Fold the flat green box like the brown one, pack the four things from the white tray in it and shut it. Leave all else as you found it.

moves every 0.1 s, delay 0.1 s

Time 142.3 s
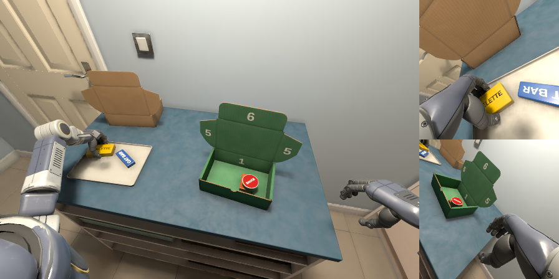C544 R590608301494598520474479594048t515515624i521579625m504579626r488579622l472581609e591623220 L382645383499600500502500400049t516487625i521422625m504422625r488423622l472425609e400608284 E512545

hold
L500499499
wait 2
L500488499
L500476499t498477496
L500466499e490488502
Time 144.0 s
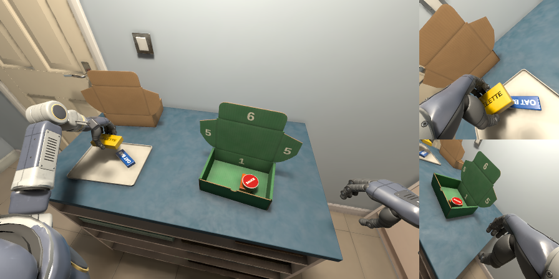C544 R590608301494598520474479594048t515515624i521579625m504579626r488579622l472581609e591623220 L405625376499600500468500405049t514487624i521423625m504423625r488423622l473425609e398606283 E512545

L543496487500519500500
L544496487500519500500
L544496487500519500500
L544496487500519499500t499477496i500511498m501506498l500501500e504500506
L543497487499519499500
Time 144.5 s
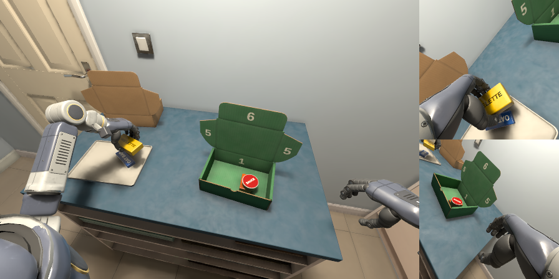C544 R590608301494598520474479594048t515515624i521579625m504579626r488579622l472581609e591623220 L427623370499600501439500421049t514487624i521423625m504423625r488423622l473425609e401608284 E512545

L544497487499518500500
L545498487500518500500
L545498487500519500500
L545498487500519499500e507497514
L546498487500519499500
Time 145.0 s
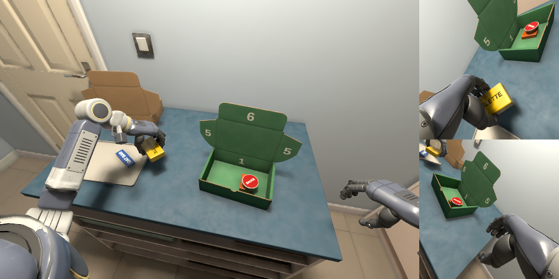C544 R590608301494598520474479594048t515515624i521579625m504579626r488579622l472581609e591623220 L454622363500600500413500450049t514487624i521423625m504423625r488423622l473424609e405608290 E512545

L547498487500519500500
L548498487500518500500
L547499488500518500500
L545499488500518499500t500476496m500506499l499502500
L543499489500517499500e516492520
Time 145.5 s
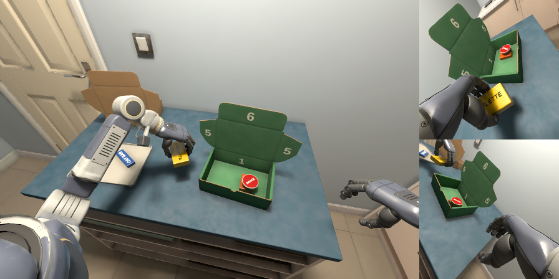C544 R590608301494598520474479594048t515515624i521579625m504579626r488579622l472581609e591623220 L477622357499600500402499480049t514487624i521423625m504423625r488423622l473424609e413606301 E512545

L542500490500517499500e517491521
L542501490500517500500e521491521
L542501491500517500500e525491521
L542501491501518499500e527490521
L542502491500518499500
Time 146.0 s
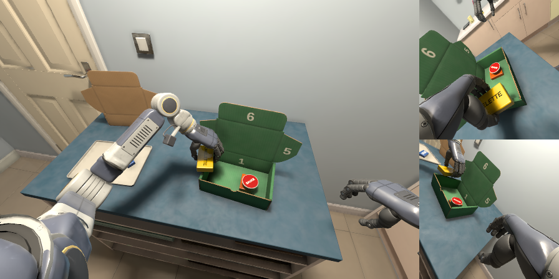C544 R590608301494598520474479594048t515515624i521579625m504579626r488579622l472581609e591623220 L503623351500600500401500517049t514487624i521423625m504423625r488423622l472424609e425601312 E512545

L539502492500517500500
L524501494500511500500
L507500497
hold
hold
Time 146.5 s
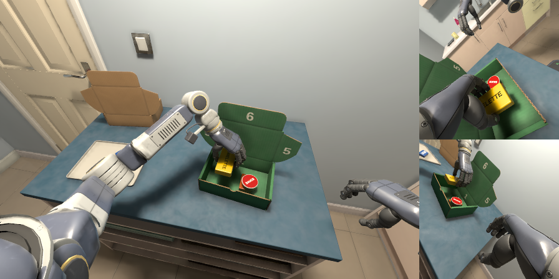C544 R590608301494598520474479594048t515515624i521579625m504579626r488579622l472581609e591623220 L514623349499600500406499533049t514487624i521423625m504423625r488423622l472424609e434598317 E512545

hold
hold
L499500500
L498500500t501477497l501502500
hold
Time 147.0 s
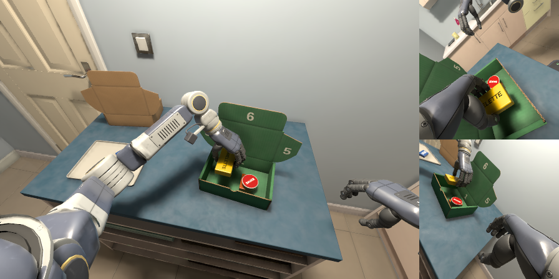C544 R590608301494598520474479594048t515515624i521579625m504579626r488579622l472581609e591623220 L514623349500600500406500533050t514487624i521423625m504423625r488423622l472424609e434598317 E512545

hold
hold
L500519500
L500539500
L499544500
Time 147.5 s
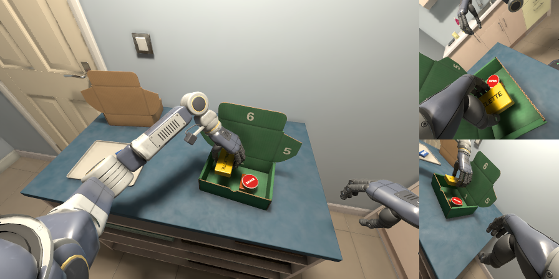C544 R590608301494598520474479594048t515515624i521579625m504579626r488579622l472581609e591623220 L514632349500600500406500533050t515487625i521423625m504423625r488423622l473425609e434602315 E512545

L499538500e499513490
L499527499e499508494
L499515499e500505496
L500506499t500476496l499501500e501502498
hold
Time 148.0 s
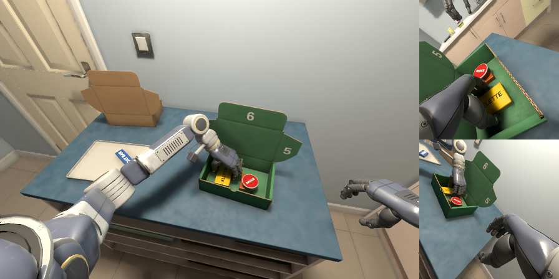C544 R590608301494598520474479594048t515515624i521579625m504579626r488579622l472581609e591623220 L514645350500600500406500533049t515487625i521423625m504423625r488423622l473425609e434606311 E512545

hold
L499500499
Lt500482497i500508499m500505499r500502500
Lt500494500i500503500m500502500r500501500l500501500
Lt500501500i500499500m500499500r500499500l500499500
Lt500502500i500498500m500498500r500498500l500498500
Lt500503500i500497500m500496500r500496500l500496500
Lt500504500i500496500m500496500r500495500l500495500
Lt500509500i500490500m500489500r500488500l500486500
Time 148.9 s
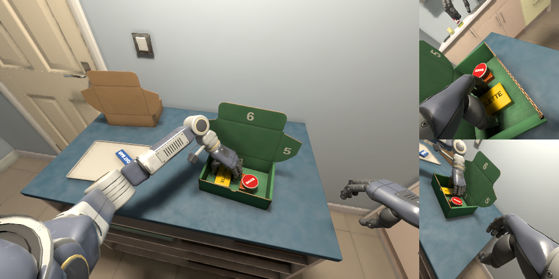C544 R590608301494598520474479594048t515515624i521579625m504579626r488579622l472581609e591623220 L514645350500600500406500533056t515491625i521420625m504420625r487420622l472422609e434606311 E512545

Lt500507500i500491500m500490500l501489500
Lt500504500m500491500
Lm500496500l500497499
Lt500499500i500499500m500499500
Lm500501500
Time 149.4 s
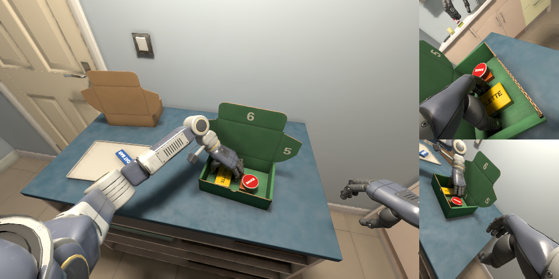C544 R590608301494598520474479594048t515515624i521579625m504579626r488579622l472581609e591623220 L514645350500600500406500533074t515498625i521410625m504408625r487409622l472408608e434606311 E512545

L499497499
L500485498
L500470497
L501457495
L500452495e498482512
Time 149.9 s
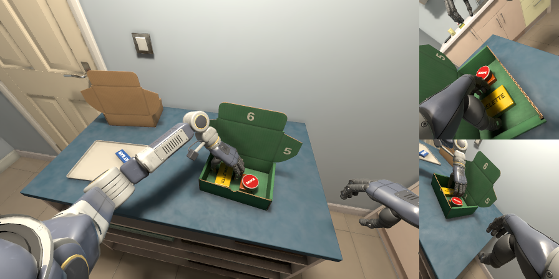C544 R590608301494598520474479594048t515515624i521579625m504579626r488579622l472581609e591623220 L514636349500600500406500533073t515497625i521410625m504409625r487409622l472407608e434603314 E512545

L497463495500499500500e496485509
L492478497500497500500
L479490502500493500500
L464496508500489500500
L453499511500486500500
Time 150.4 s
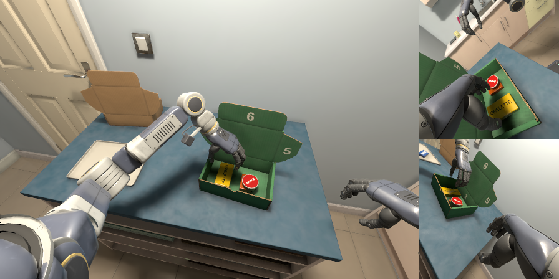C544 R590608301494598520474479594048t515515624i521579625m504579626r488579622l472581609e591623220 L505622349500600501403500523073t515497625i521410625m504409625r487409622l472407608e427600313 E512545

L449499513500485500500e470507481
L449499514500484500500e472505481
L450500513500484500500e476504481
L451500512500485500500
L452500511500486500500
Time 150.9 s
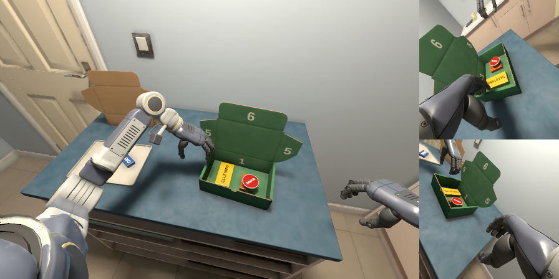C544 R590608301494598520474479594048t515515624i521579625m504579626r488579622l472581609e591623220 L478622357500600501400500494073t515497625i521410625m504409625r487409622l472407608e413604302 E512545

L453501511500486500500
L453501511500486501500
L453502511500485501500e485499486
L454503511500485500500e486499486
L454503510500486500500e488499487
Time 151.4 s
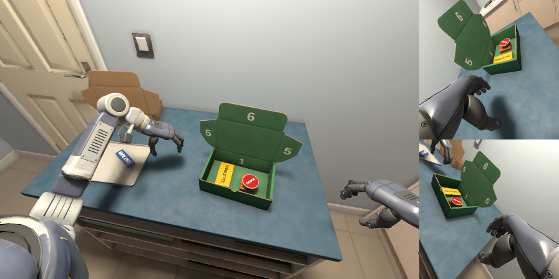C544 R590608301494598520474479594048t515515624i521579625m504579626r488579622l472581609e591623220 L455623363500600500405500469073t515497625i521410625m504409625r487409622l472407608e405605293 E512545

L453504510500485500500
L453505510500485501500
L454505510500485501500
L453505510501485500500
L453506510501485500500e491496492
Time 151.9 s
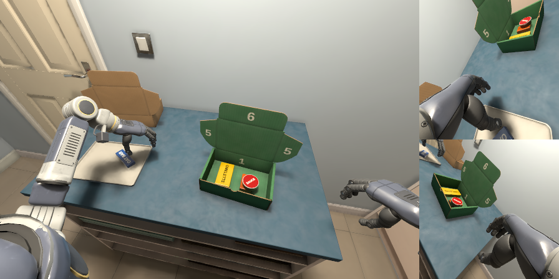C544 R590608301494598520474479594048t515515624i521579625m504579626r488579622l472581609e591623220 L430626369500600500417500444073t515497625i521410625m504409625r487409622l472407608e400605287 E512545

L454507510500485501500
L457506509500485501500
L474504505500491500500
L491501500
L500499499
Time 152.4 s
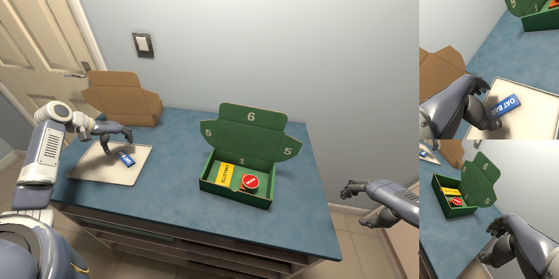C544 R590608301494598520474479594048t515515624i521579625m504579626r488579622l472581609e592623220 L410629374500600500432500427073t515497625i521410625m504409625r487409622l472407608e398604285 E512545

hold
hold
hold
L501499499
L502499499
hold
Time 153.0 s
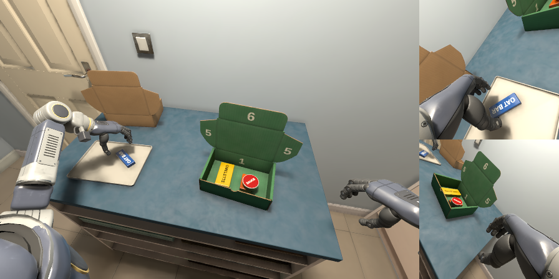C544 R590608301494598520474479594048t515515624i521579625m504579626r488579622l472581609e591623220 L410629374500600500432500427073t515497625i521410625m504409625r487409622l472407608e398604285 E512545

hold
hold
L504516495t500496500i500505500m500505500r500505500l500505501
L507532492
L506535493500501500500t500496500i500505500m500505500r500505500l500505501
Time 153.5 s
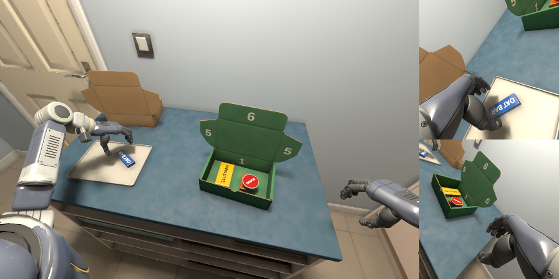C544 R590608301494598520474479594048t515515624i521579625m504579626r488579622l472581609e591623220 L411634373500600500432500427068t515495625i521412625m504412625r487412622l472410609e400608283 E512545

L502528497t500496500i500505500m500505500r500505500l500506500
L501517499t500496500i500505500m500505500r500505500l500506500
L501507499t500496500i500505500m500505500r500505500l500505500
Lt500496500i500505500m500505500r500505500l500505500
Lt500496500i500505500m500505500r500505500l500506500
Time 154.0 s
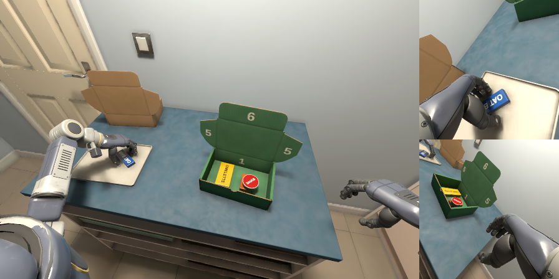C544 R590608301494598520474479594048t515515624i521579625m504579626r488579622l472581609e591623220 L412645372500600500431500427055t515489625i521420625m504419626r487419622l473419609e402611281 E512545

Lt500496500i500505500m500505500r500505500l500505500
Lt500496500i500505500m500505500r500505500l500505500
Lt500496500i500505500m500505500r500505500l500505500
Lt500495500i500505500m500505500r500505500l500505500
Lt500495500i500505500m500506500r500505500l500505500
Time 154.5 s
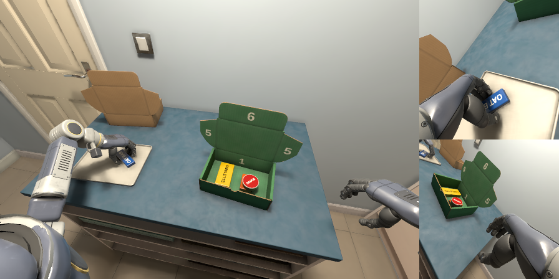C544 R590608301494598520474479594048t515515624i521579625m504579626r488579622l472581609e591623220 L412645372500600500431500427041t515483625i521428625m504427626r487427622l473427609e402611281 E512545

Lt500495500i500505500m500506500r500505500l500505500
Lt500495500i500505500m500506500r500505500l500505500
Lt500499500i500505500m500501500r500505500l500505500
L500500499t500496499i500501499m500501499r500506500
Lt500490498i500502499m500502499r500501500
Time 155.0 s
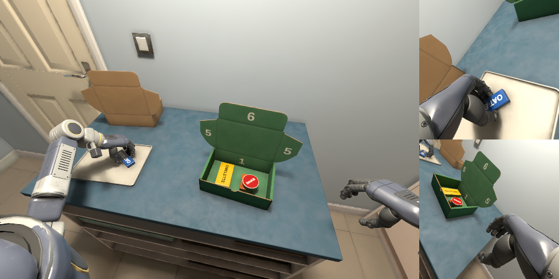C544 R590608301494598520474479594048t515515624i521579625m504579626r488579622l472581609e591623220 L412645372500600500431500427032t515481625i521434626m504433626r487434622l473435609e402611281 E512545

Lt500485497i500504499m500503499r500502499
Li500505499
L500498499i500507499m500504499l500501500e497497500
L500489499e495494501
L500477499e494492503
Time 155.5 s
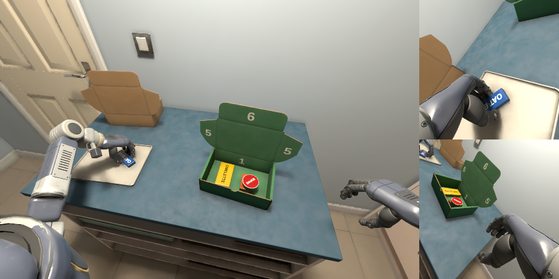C544 R590608301494598520474479594048t515515624i521579625m504579626r488579622l472581609e591623220 L412643372500600500431500427030t516478624i521433626m504434625r487435622l473437609e401610281 E512545

L500466499e492489506
L502462499e491487507
L509470497500503500500
L518481495500506500500
L528488493500509500500
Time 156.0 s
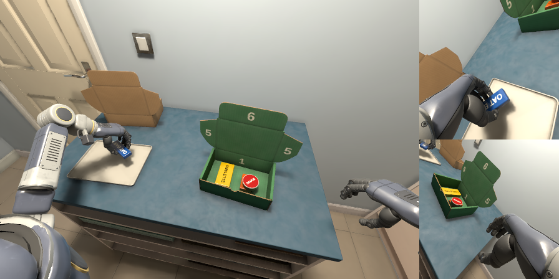C544 R590608301494598520474479594048t515515624i521579625m504579626r488579622l472581609e591623220 L415628371500600500429500429030t516478624i521433626m504434625r487435622l473437609e398605284 E512545

L537490490500512500500
L545491488500515500500
L550491487500516500500e507500509
L552493487500517500500e507499511
L553494487500517499500e509500514
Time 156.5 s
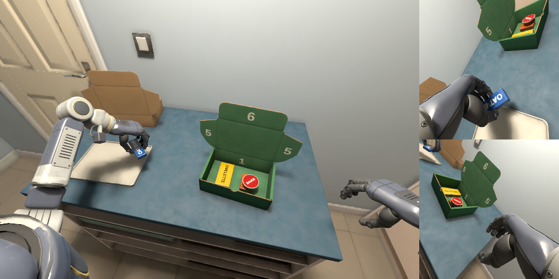C544 R590608301494598520474479594048t515515624i521579625m504579626r488579622l472581609e591623220 L437624366499600500414500450030t516478624i521433626m504434625r487435622l473437609e402606288 E512545

L552495487500517499500e512500516
L552496487500517500500e513499517
L553497487500517500500t498487498e515498519
L553497487500516499500e516497520
L551498488500516499500
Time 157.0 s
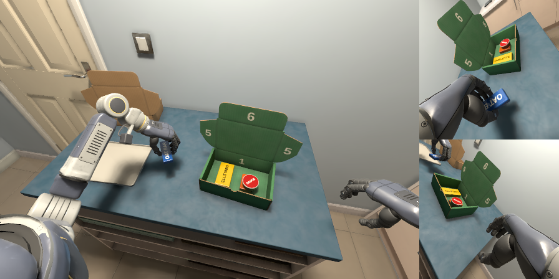C544 R590608301494598520474479594048t515515624i521579625m504579626r488579622l472581609e591623220 L469622358500600500401500483030t515479625i521433626m504434626r487435622l473437609e409605298 E512545

L550498488500516500500
L549499488500516500500
L549500489500515500500
L548501490500515499500e525491521
L548502490500516499500e526489521
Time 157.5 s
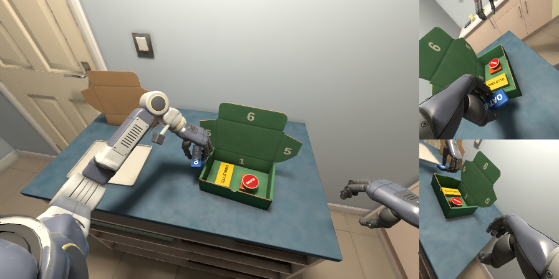C544 R590608301494598520474479594048t515515624i521579625m504579626r488579622l472581609e591623220 L494622353500600500401500510030t515479625i521434626m504434626r487434622l473437609e422601310 E512545

L547503489500515500500
L544502490501514500500
L527501494501509499500
L509500497
hold
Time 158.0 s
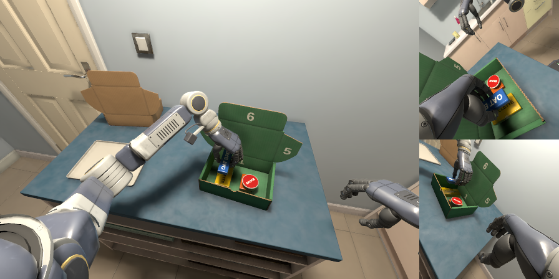C544 R590608301494598520474479594048t515515624i521579625m504579626r488579622l472581609e590623220 L514623349500600500406500533030t515479625i521434626m504434626r487434622l473437609e433598317 E512545

hold
hold
hold
L498499500
hold
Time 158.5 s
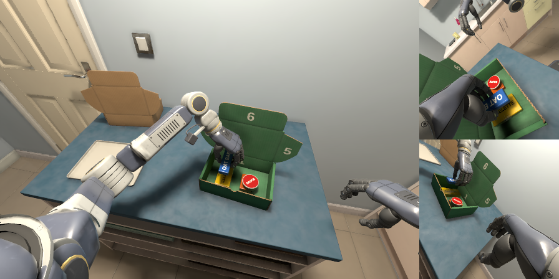C544 R590608301494598520474479594048t515515624i521579625m504579626r488579622l472581609e591623220 L514623349500600500405500532030t515479625i521434626m504434626r487434622l473437609e433598317 E512545

hold
hold
hold
L499515500
L500530501
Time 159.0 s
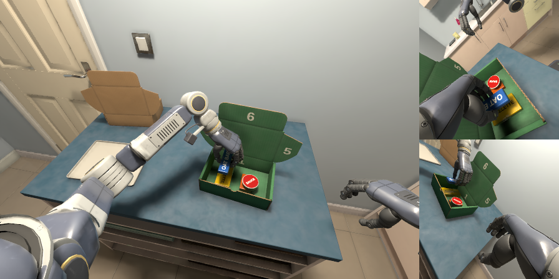C544 R590608301494598520474479594048t515515624i521579625m504579626r488579622l472581609e591623220 L514626349500600500405500532030t515479625i521434626m504434626r487434622l473437609e433599316 E512545

L499533500
L499527499
L499518499
L500510499
L500504499
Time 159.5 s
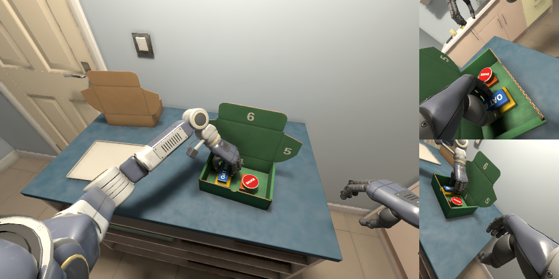C544 R590608301494598520474479594048t515515624i521579625m504579626r488579622l472581609e591623220 L514639349500600500405500532030t515479625i521434626m504434626r487434622l473437609e434605312 E512545

Le499497502
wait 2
Lt500490498i500505499r501502499
Lt500497500i500502500m500501500r500501500
Lt500501500i500499500m500499500r500499500l500499500
Lt500502500i500498500m500498500r500498500l500497500
Lt500503500i500496500m500496500r500496500l500496500
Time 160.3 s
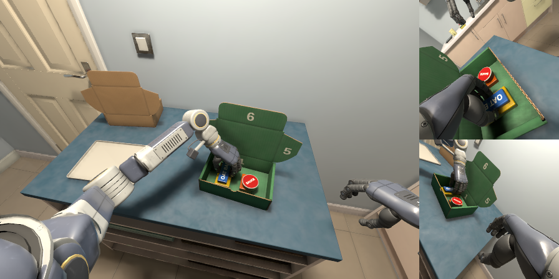C544 R590608301494598520474479594048t515515624i521579625m504579626r488579622l472581609e591623220 L514639349500600500405500532034t515481625i521432626m504432626r487433622l473435609e434604313 E512545

Lt500504500i500496500m500495500r500495500l500495500
Lt500508500i500489500m500489500r500489500l500487500
Lt500504499r500490500l500487500
Li500494499l500490500
Ll500495500
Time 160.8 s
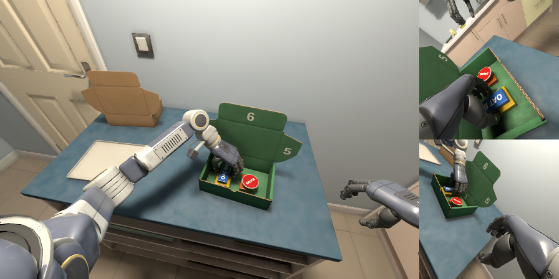C544 R590608301494598520474479594048t515515624i521579625m504579626r488579622l472581609e591623220 L514639349500600500405500532051t515486624i521421625m503421626r487421622l473420609e433604312 E512545

hold
hold
L499497499
L499484497
L500468495t500499500
L501458493
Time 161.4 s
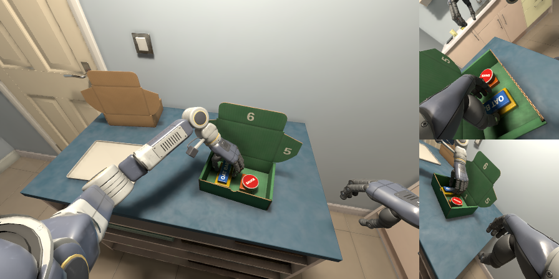C544 R590608301494598520474479594048t515515624i521579625m504579626r488579622l472581609e591623220 L514630348500600501405500532050t515486624i521421625m503420626r487420622l473419609e433602314 E512545

L501455492500499500500
L501459493499495499500e497486508
L500466494499491497500e493491504
L499472495499486496500
L499476495499483495500
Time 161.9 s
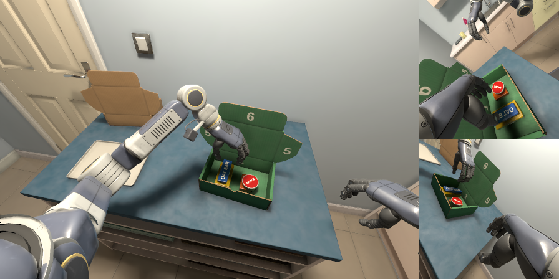C544 R590608301494598520475479594048t515515624i521579625m504579626r488579622l472581609e591623220 L515612345504600500402504519050t515485624i521421625m503420626r487420622l473418609e431597317 E512545

L499478496500482495500
L499479496500482495500
L500477497500482495500
L499474498500483495500
L499469499500483494500
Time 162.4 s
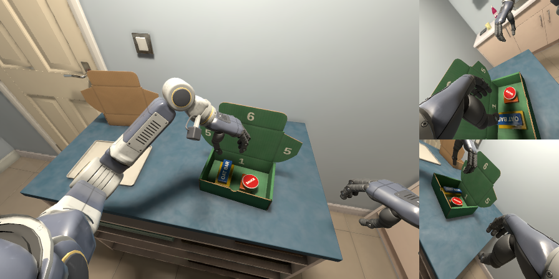C544 R590608301494598520474479594048t515515624i521579625m504579626r488579622l472581609e591623220 L515597344514599503403514483050t515485624i521421625m503420626r487420622l473418609e427598315 E512545

L499465500501483494500e496489505
L500462502502483495500e498482509
L501462504502483495500e501481511
L502464505502483495500e503481511
L502469506502483495500
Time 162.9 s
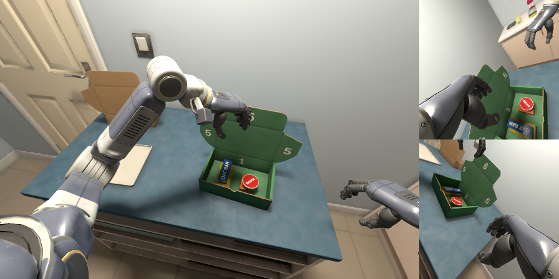C544 R590608301494598520475479594048t515515624i521579625m504579626r488579622l472581609e591623220 L516579347521597511414524456050t515485624i521421625m503420626r487420622l473418609e427589320 E512545

L502476507502484496500
L503483508502484498500
L504487511502483499500
L504490515501483499500
L506492520501483499500
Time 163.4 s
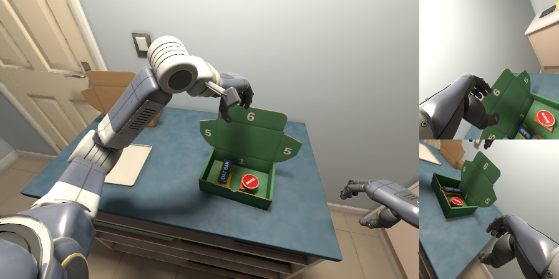C544 R590608301494598520474479594048t515515624i521579625m504579626r488579622l472581609e591623220 L518570355520596522435529430050t515485624i521421625m503420626r487420622l473418609e432581324 E512545

L507493524502482499500
L507493528502482499500e515484507
L508494531502483499500e516482507
L509495534502483499500
L509495537502482499500
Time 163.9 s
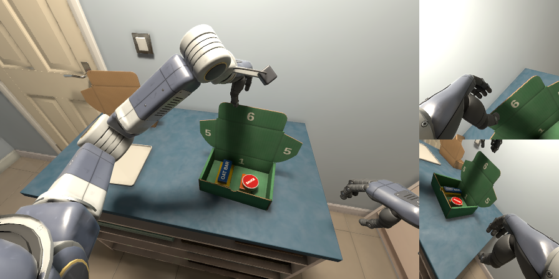C544 R590608301494598520475479594048t515515624i521579625m504579626r488579622l472581609e591623220 L523566372512595530462532413050t515485624i521421625m503420626r487420622l473418609e441572328 E512545

L510496540502482499500
L510498538502483499500
L506500523501490500500
L501499507501497500500
hold
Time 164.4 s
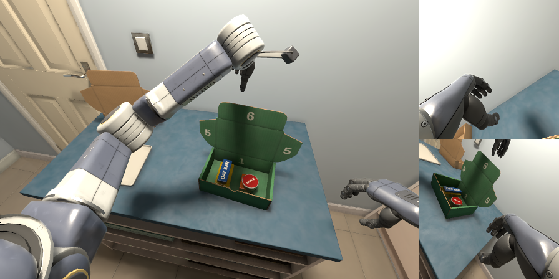C544 R590608301494598520474479594048t515515624i521579625m504579626r488579622l472581609e591623220 L526565385507594533480534408050t515485624i521421625m503420626r487420622l473418609e451567329 E512545

hold
hold
hold
B496502497
B486508490
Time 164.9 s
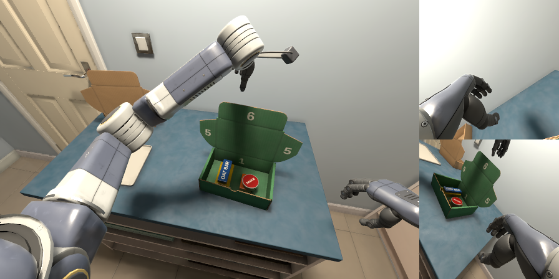C545 R589608300494598520474480595048t515515624i521579625m504579626r488579622l472581609e591623220 L526566385507594533480534408050t515485624i521421625m503420626r487420622l473418609e451567328 E512545

B472517480
B462524473
B457526470
B460524472
B469519478
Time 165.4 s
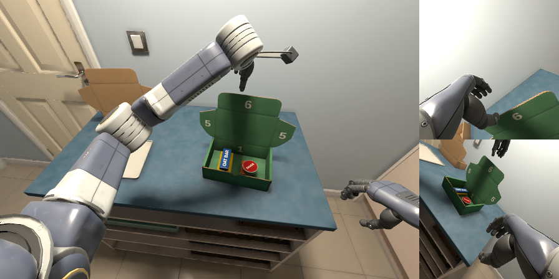C544 R590607301495598520474479594048t515515624i521579625m504579626r488579622l472581609e592623222 L526564385507594534480535408050t515485624i521421625m503420626r487420622l473418609e452567331 E512545

B483511487
hold
hold
hold
hold
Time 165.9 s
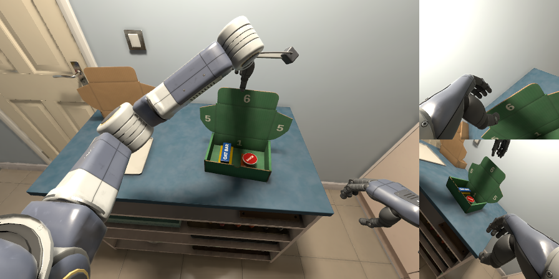C545 R589608301494598519474480595048t515515624i521579625m504579626r488579622l472581609e590623219 L526566385507594533480534408050t515485624i521421625m503420626r487420622l473418609e450567328 E512545

hold
hold
hold
hold
hold
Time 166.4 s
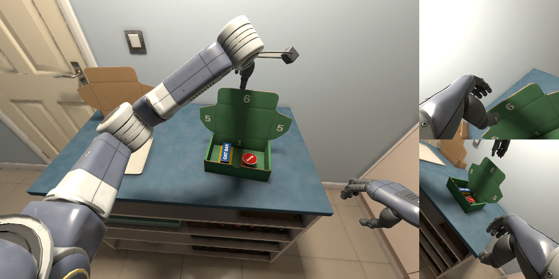C544 R590608301494598520474479594048t515515624i521579625m504579626r488579622l472581609e591623220 L526565386507594533480534408050t515485624i521421625m503420626r487420622l473418609e451567329 E512545

hold
L501514501504502494500t500495500i500505500m501506499r500505500l500504500
L504529503507504489500
L502534502507503490500t500495500i500505500r500506500l500504500
L500528500507502493500t500496500i500504500m500504500r500506500l500504500
